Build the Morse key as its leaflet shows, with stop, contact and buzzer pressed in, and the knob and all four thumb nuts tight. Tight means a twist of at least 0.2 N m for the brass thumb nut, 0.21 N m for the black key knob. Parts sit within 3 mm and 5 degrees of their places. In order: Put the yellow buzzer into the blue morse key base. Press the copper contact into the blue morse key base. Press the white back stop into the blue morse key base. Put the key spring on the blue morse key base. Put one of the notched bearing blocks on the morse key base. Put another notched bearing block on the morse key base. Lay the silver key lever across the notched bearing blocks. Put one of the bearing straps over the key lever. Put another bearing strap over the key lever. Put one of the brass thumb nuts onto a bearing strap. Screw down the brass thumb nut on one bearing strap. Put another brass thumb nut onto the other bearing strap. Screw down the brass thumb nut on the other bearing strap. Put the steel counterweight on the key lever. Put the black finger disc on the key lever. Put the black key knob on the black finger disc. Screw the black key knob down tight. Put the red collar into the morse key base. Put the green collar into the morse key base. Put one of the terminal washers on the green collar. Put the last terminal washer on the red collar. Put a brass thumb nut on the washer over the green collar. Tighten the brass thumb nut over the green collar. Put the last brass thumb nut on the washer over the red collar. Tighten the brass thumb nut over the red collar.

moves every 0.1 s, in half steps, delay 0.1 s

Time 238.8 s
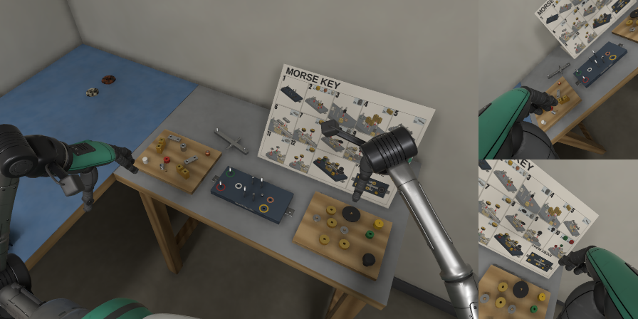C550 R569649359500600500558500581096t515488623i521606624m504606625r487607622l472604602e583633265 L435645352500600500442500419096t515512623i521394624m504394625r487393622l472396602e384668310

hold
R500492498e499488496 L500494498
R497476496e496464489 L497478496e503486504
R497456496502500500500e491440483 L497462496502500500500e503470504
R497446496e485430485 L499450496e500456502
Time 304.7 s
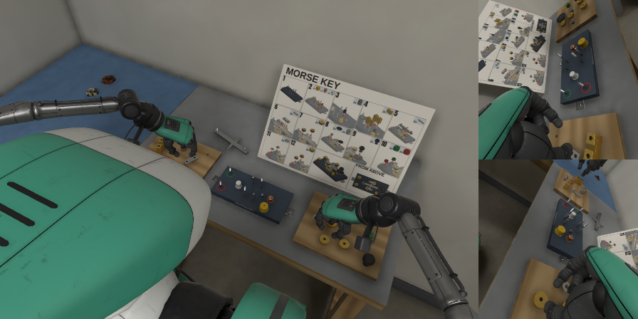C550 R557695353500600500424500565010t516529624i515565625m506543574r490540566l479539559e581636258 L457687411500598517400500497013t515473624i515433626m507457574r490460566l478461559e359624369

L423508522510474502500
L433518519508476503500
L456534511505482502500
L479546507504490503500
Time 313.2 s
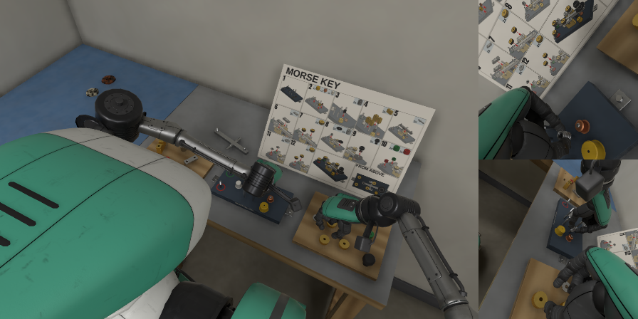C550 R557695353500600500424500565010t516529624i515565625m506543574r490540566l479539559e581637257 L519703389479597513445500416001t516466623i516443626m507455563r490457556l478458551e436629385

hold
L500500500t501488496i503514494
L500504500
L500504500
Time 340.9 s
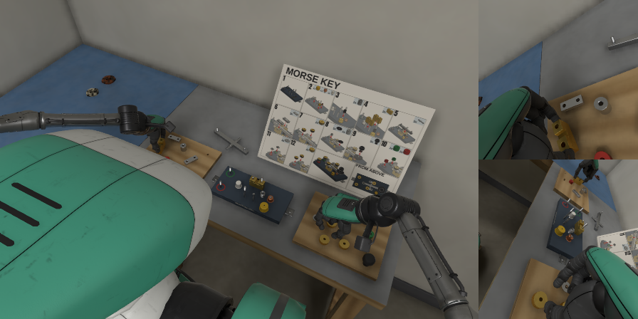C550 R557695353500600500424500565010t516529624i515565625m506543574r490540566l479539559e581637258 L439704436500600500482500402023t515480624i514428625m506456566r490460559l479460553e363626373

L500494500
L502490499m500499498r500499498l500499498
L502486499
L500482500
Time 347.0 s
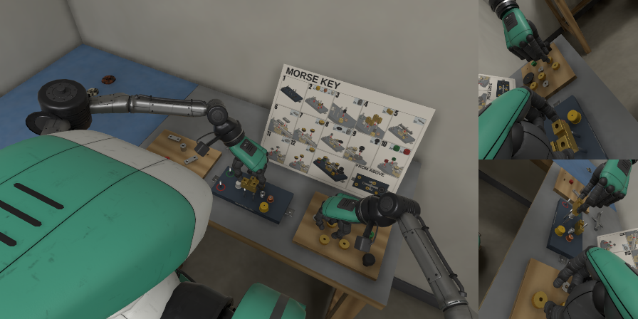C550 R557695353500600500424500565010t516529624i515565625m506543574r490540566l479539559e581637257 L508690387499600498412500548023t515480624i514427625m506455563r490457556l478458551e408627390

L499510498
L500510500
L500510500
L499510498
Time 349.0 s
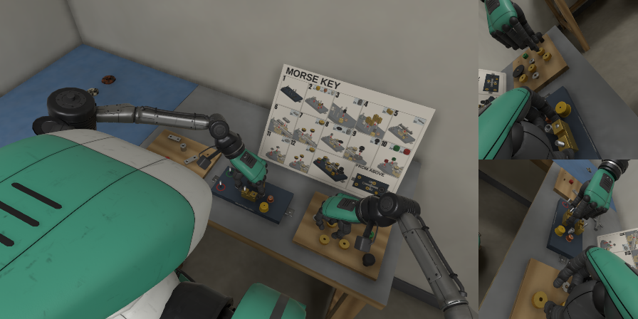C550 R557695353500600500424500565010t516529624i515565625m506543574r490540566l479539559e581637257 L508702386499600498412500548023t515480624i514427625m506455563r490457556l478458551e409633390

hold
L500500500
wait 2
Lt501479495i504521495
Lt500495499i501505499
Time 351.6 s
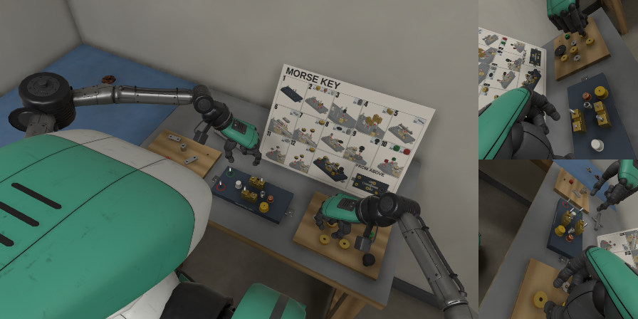C550 R557695353500600500424500565010t516529624i515565625m506543574r490540566l479539559e581637257 L503685405500600503401500512033t515486624i515420625m506457574r490460566l479461559e399621389

L486498559506468499500e494480497
L485500557507468501500
L483500558505468502500
L484502560504468500500
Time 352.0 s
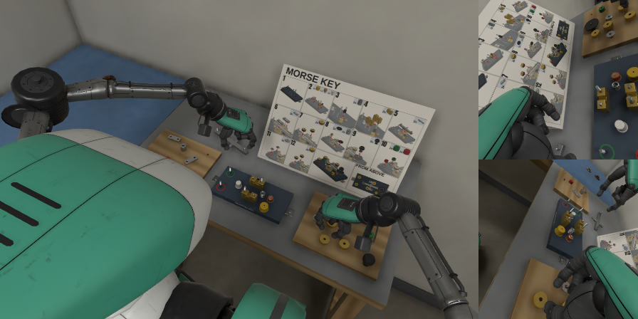C550 R557695353500600500424500565010t516529624i515565625m506543574r490540566l479539559e581637257 L500685418499600506401500488033t515486624i515420625m506457574r490460566l479461559e399617388

L482502561504466500500
L482500561505466502500
L484498560505468502500
L484500560505468502500e516486501
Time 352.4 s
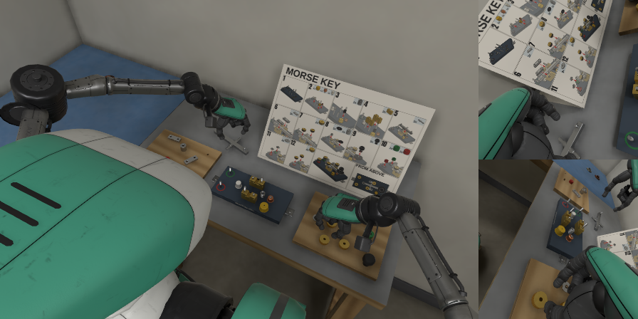C550 R557695353500600500424500565010t516529624i515565625m506543574r490540566l479539559e581637258 L496685432497600509407500463033t515486624i515420625m506457574r490460566l479461559e400616388

L482500561505468502500
L483502558505468504500
L485512550505468504500
L490528541505470502500
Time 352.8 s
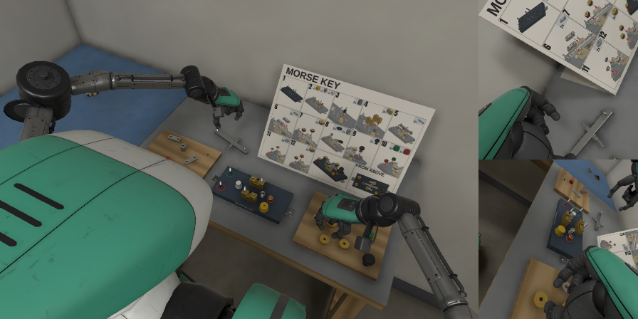C550 R557695353500600500424500565010t516529624i515565625m506543574r490540566l479539559e581637257 L492686445492599510419500442033t515486624i515420625m506457574r490460566l479461559e404614389

L495540525504474503500
L498546510504478503500e518524504
L499542503503486501500
L498538501
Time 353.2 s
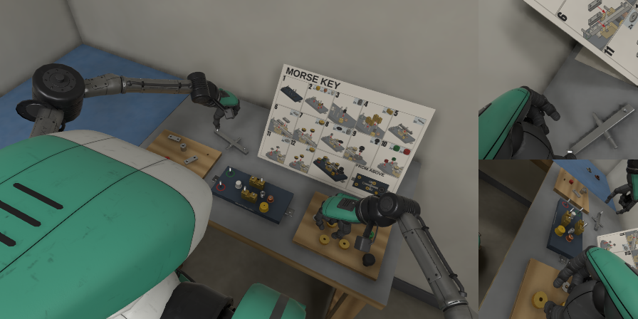C550 R557695353500600500424500565010t516529624i515565625m506543574r490540566l479539559e581637257 L491695449489599511431500428033t515486624i515420625m506457574r490460566l479461559e408619389

L500534500
L500528500
L499520498
L499514498
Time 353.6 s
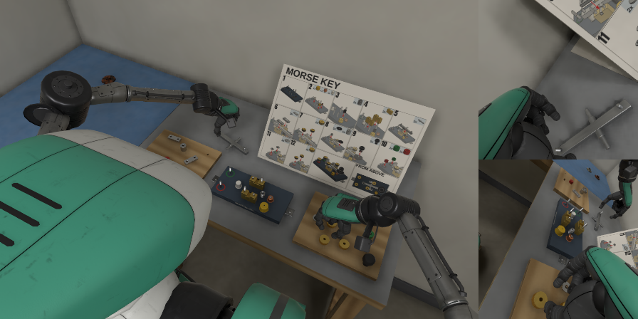C550 R557695353500600500424500565010t516529624i515565625m506543574r490540566l479539559e581637257 L491701450489599511431500427033t515486624i515420625m506457574r490460566l479461559e410622390

L501510497
L500506500
hold
hold
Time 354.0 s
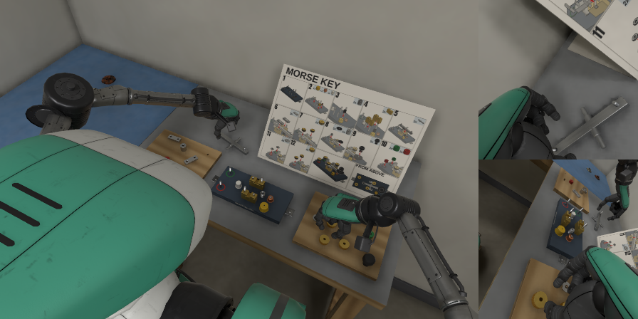C550 R557695353500600500424500565010t516529624i515565625m506543574r490540566l479539559e581637257 L491704450489599511431500427033t515486624i515420625m506457574r490460566l479461559e410623390

hold
Lt500495500i500506500
L500502500t500489500i500511500
L500506500t500499500i500502500
L501508497t500491499i501508499m500500499r500500499
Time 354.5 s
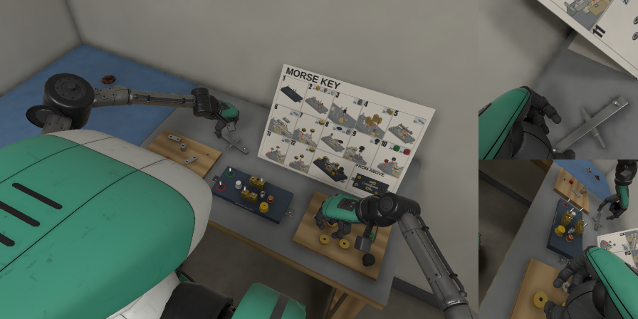C550 R557695353500600500424500565010t516529624i515565625m506543574r490540566l479539559e581637257 L491704450489599511431500427022t515480624i515428625m506457574r490460566l479461559e410623390

L499510498t500499500i500503500m500500501r500500501
L499512498t500497500i500504500r500500501
L497512499t500497500i500501500
L498510501t501489498i501511498m500500499r500500498l500499499
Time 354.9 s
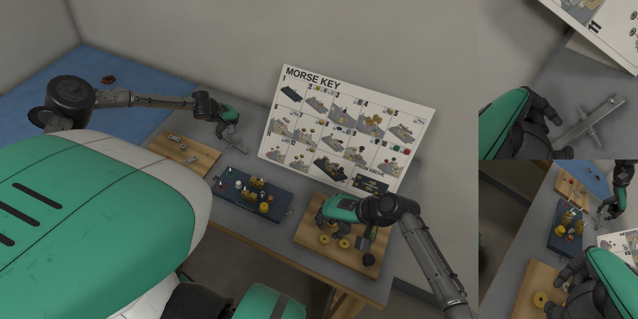C550 R557695353500600500424500565010t516529624i515565625m506543574r490540566l479539559e581637257 L491707449489599511431500427018t515477624i515431625m506457574r490460567l479461559e410624390

L500510500t500498500i500501500m500499500r500500499l500500501
L502510499t501493498i501508498m500500499r500500499l500499500
L502510499t499504501i499495501m500500501r500500501l500500501
L502512499i499496501
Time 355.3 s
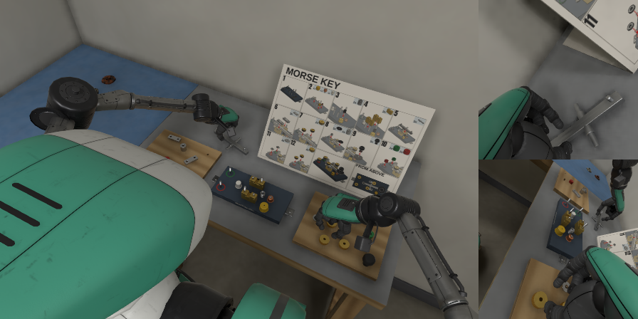C550 R557695353500600500424500565010t516529624i515565625m506543574r490540566l479539559e581637257 L491709449489599511431500427008t516470623i516437624m507457574r490460565l479461559e411626390

L499512498
L499510498
L500506500
L500500500
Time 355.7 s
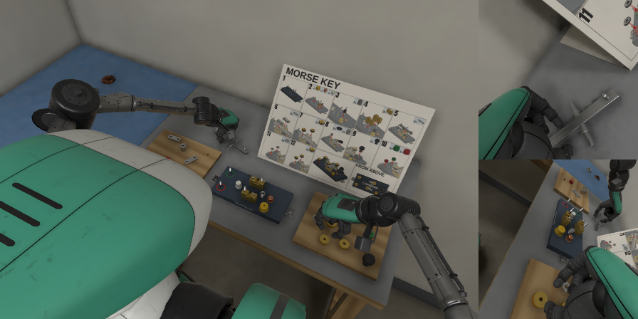C550 R557695353500600500424500565010t516529624i515565625m506543574r490540566l479539559e581637257 L491711449489599511431500427015t515475624i515433625m507457575r490460566l479461560e411627390

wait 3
Li500499500
hold
Lt500499500
Lt500495500i500504500
hold
L498500501t500495500i500505500
Lt500496500i500505500
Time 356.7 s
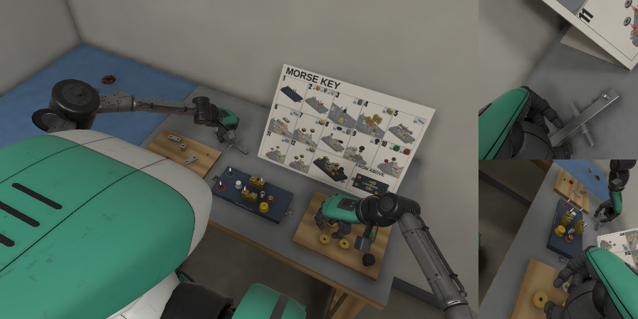C550 R557695353500600500424500565010t516529624i515565625m506543574r490540566l479539559e581637257 L491711449489599511431500427010t515470624i515435625m507457575r490460566l479461560e411627390

Lt500496500i501505500
L499500498t500496500i501506500
Lt500496500i501506500
Lt500496500i500502499
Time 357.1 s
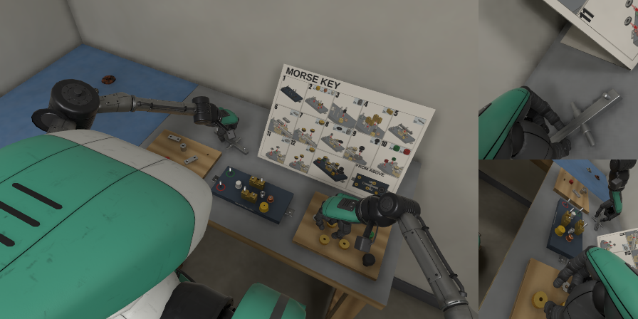C550 R557695353500600500424500565010t516529624i515565625m506543574r490540566l479539559e581637257 L491711449489599511431500427003t515466624i516439626m507457575r490460566l479461560e411627390

L500500500t501491497i502512496m500500499r500500499l500500499
L500498500t503474489i505529487m500500497r500500497l500500498
L500492500t506461478i509541475l501500497
L501484497t506458475i509543472m500500497r500500497
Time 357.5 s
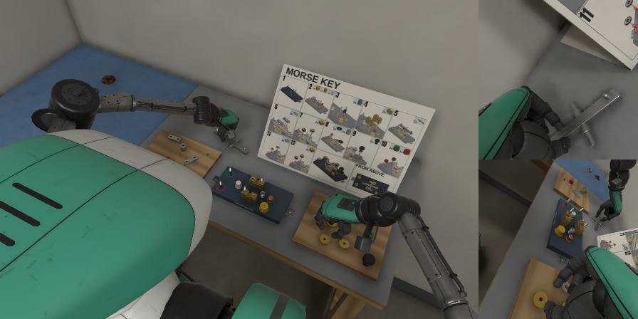C550 R557695353500600500424500565010t516529624i515565625m506543574r490540566l479539559e581637257 L491710449489599511431500427000t516464624i516442626m507456572r490460564l479461558e411626390

L502480499t506458474m500500497r500500497l501499497
L502480499t506459475i510543471m500500497r500500497
L500482500t506460476i510545471m500500497r500500497l500500498
L500484500t506462477i510546470m500500497r500500497l500500498
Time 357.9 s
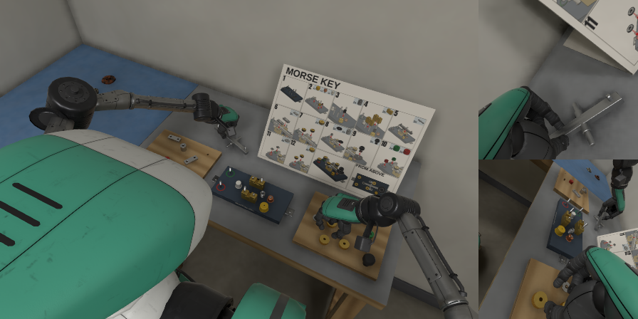C550 R557695353500600500424500565010t516529624i515565625m506543574r490540566l479539559e581637257 L491707449489599511431500427000t515461623i516439626m507456569r490460560l479460555e410625390

hold
Lm500500497r500499498l500499498
hold
Lm500500497r500499498l500499498
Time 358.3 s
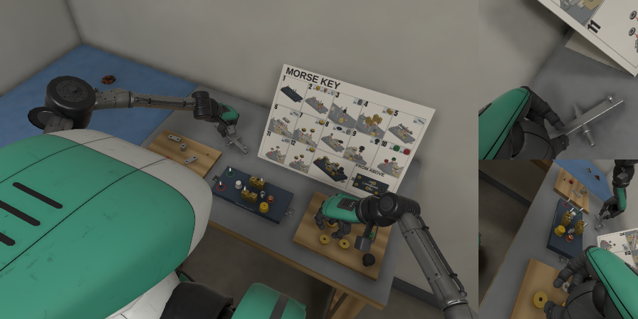C550 R557695353500600500424500565010t516529624i515565625m506543574r490540566l479539559e581637257 L491706449489599511431500427000t515461623i516440626m507456565r490459558l479459552e410625390

hold
hold
Lm500499499r499498499l500499500
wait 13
L500494500
L500490500
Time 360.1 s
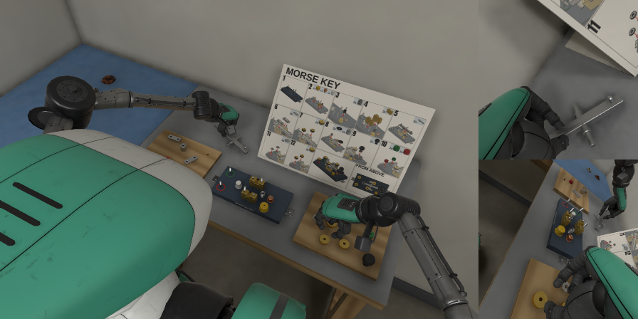C550 R557695353500600500424500565010t516529624i515565625m506543574r490540566l479539559e581637257 L491706449489599511431500427000t515461623i516440626m507455563r490457556l478458551e410624390

L500486500
L499486498
L499488498
L499490498
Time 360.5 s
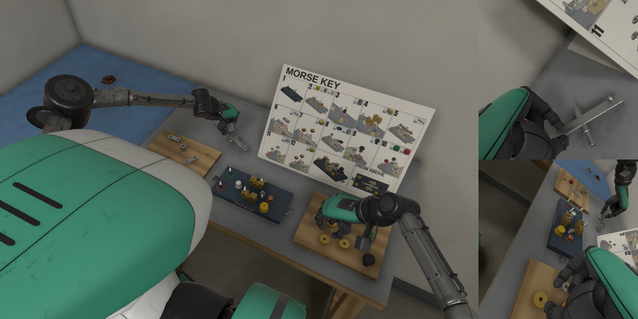C550 R557695353500600500424500565010t516529624i515565625m506543574r490540566l479539559e581637257 L491704449489599511431500427000t515461623i516439626m507455563r490457556l478458551e409623390

hold
hold
hold
L502500499
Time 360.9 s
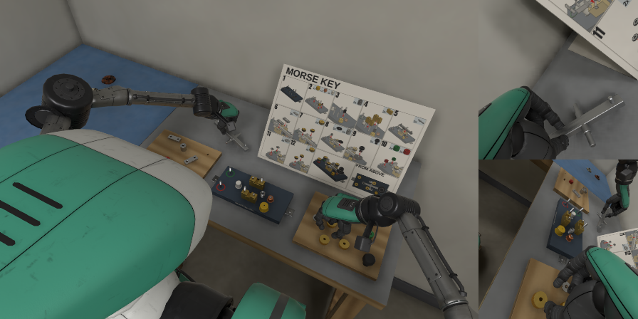C550 R557695353500600500424500565010t516529624i515565625m506543574r490540566l479539559e581637257 L491703449489599511431500427000t515461623i516439626m507455563r490457556l478458551e409623390

L502504499
L500506500
L498508501
L498508501t507463478i511546469
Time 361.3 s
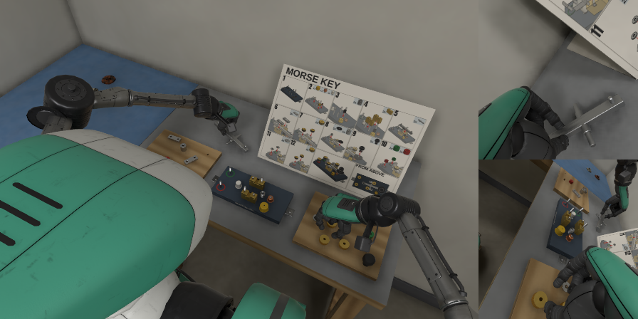C550 R557695353500600500424500565010t516529624i515565625m506543574r490540566l479539559e581637257 L491705449489599511431500427000t515461623i516439626m507455563r490457556l478458551e410624390

L500506500
L500504500
L499506498
L499508498
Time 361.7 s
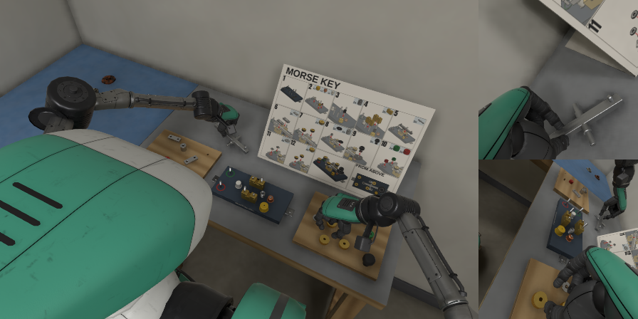C550 R557695353500600500424500565010t516529624i515565625m506543574r490540566l479539559e581637257 L491707450489599511431500427000t515461623i515440626m507455563r490457556l478458551e410625390

L499508498
L499506498
L501506497
L502508499
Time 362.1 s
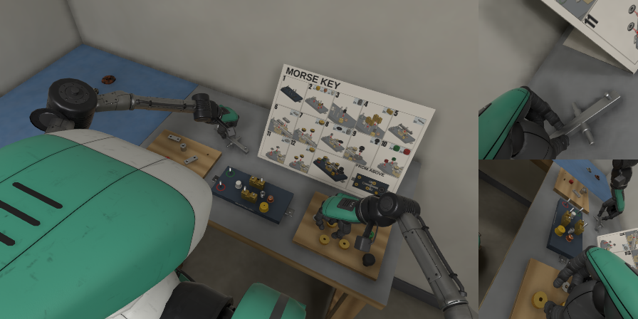C550 R557695353500600500424500565010t516529624i515565625m506543574r490540566l479539559e581637257 L491709449489599511431500427000t515461623i515440626m507455563r490457556l478458551e410626390

L500508500
L499506498
hold
hold
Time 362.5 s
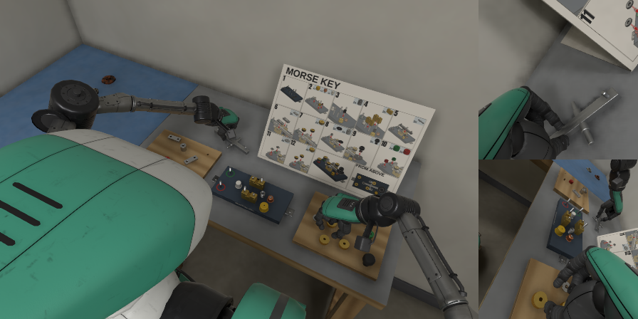C550 R557695353500600500424500565010t516529624i515565625m506543574r490540566l479539559e581637257 L491710449489599511431500427000t515461623i515440626m507455563r490457556l478458551e411627390

L500498500
hold
L500494500
L500486500e502488499
L500476500
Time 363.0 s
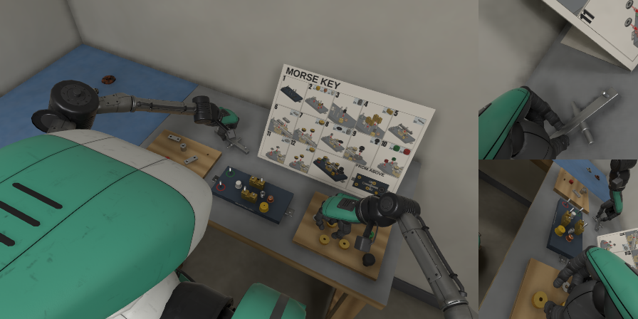C550 R557695353500600500424500565010t516529624i515565625m506543574r490540566l479539559e581637257 L491710449489599511431500427000t515461623i515440626m507455563r490457556l478458551e411626390

L501468497
L499470498
L499472498
L499480498
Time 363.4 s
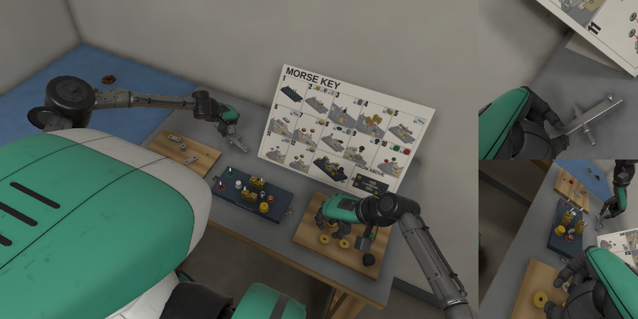C550 R557695353500600500424500565010t516529624i515565625m506543574r490540566l479539559e581637258 L491704449489599511431500427000t515461623i515440626m507455563r490457556l478458551e409623390

hold
hold
hold
hold
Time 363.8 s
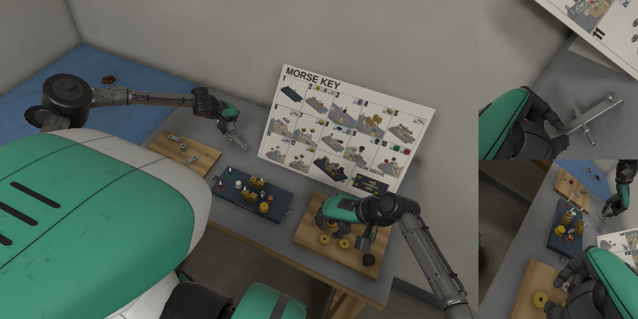C550 R557695353500600500424500565010t516529624i515565625m506543574r490540566l479539559e581637258 L491703449489599511431500427000t515461623i515440626m507455563r490457556l478458551e409623390

L500496500
L500494500
L500492500
L499492498
L499492498
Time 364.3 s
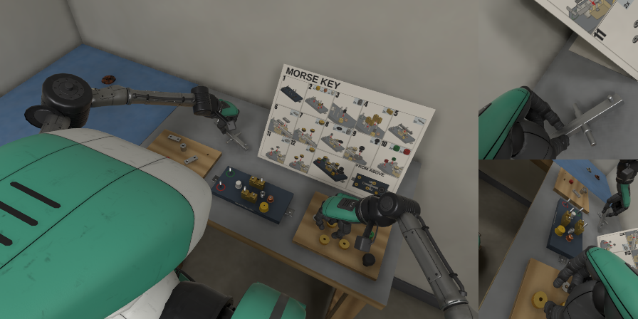C550 R557695353500600500424500565010t516529624i515565625m506543574r490540566l479539559e581637258 L491702449489599511431500427000t515461623i515440626m507455563r490457556l478458551e409623390

L500490500
L500488500
L500486500
L500486500
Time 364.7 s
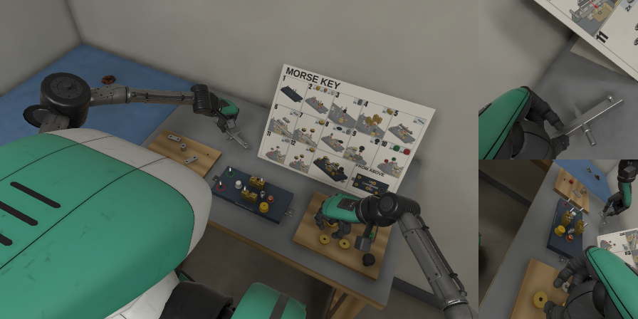C550 R557695353500600500424500565010t516529624i515565625m506543574r490540566l479539559e581637258 L491700449489599511431500427000t515461623i515440626m507455563r490457556l478458551e408622390

L500484500
L500482500
L499480498
L497480499
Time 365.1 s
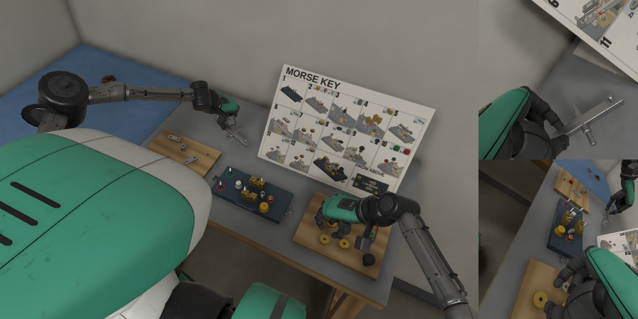C550 R557695353500600500424500565010t516529624i515565625m506543574r490540566l479539559e581637258 L491697449489599511431500427000t515461623i515440626m507455563r490457556l478458551e408621390

L496480497500506500500
L498478496500514500500e490488498
L499476498500520500500t505463479i511547469
L499474498500524500500
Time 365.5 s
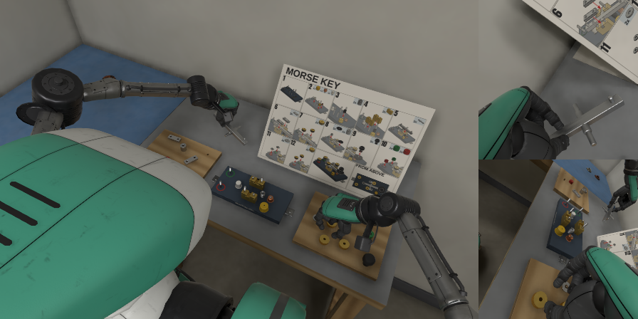C550 R557695353500600500424500565010t516529624i515565625m506543574r490540566l479539559e581636258 L490692449489599512425500434000t515461623i515440626m507455563r490457556l478458551e406619389

L498476496499526498500
L498472496499528498500
L497472495500530500500
L499470494500532500500
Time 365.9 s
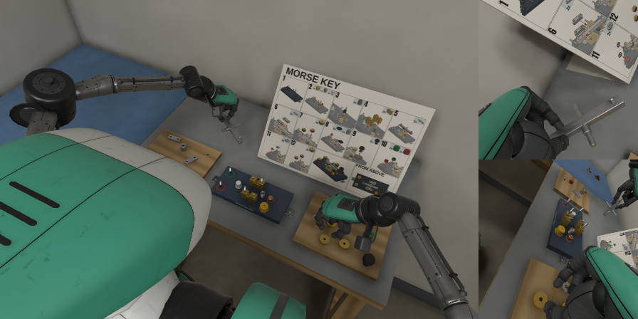C550 R557695353500600500424500565010t516529624i515565625m506543574r490540566l479539559e581636258 L490687449492599514413500451000t515461623i515440626m507455563r490457556l478458551e402619389

L502472490500532500500
L504474487499534498500
L507480478499536498500
L510484475500536500500
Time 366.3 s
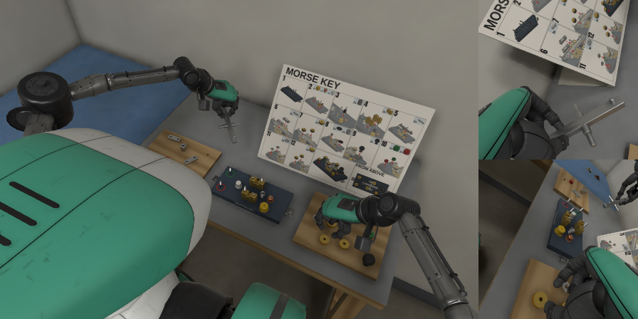C550 R557695353500600500424500565010t516529624i515565625m506543574r490540566l479539559e581636258 L491682446497599516403501475000t515461623i515440626m507455563r490457556l478458551e399622389

L512490471498536501500e505506502
L514492470500536500500
L514496470500536500500
L514496470500536500500
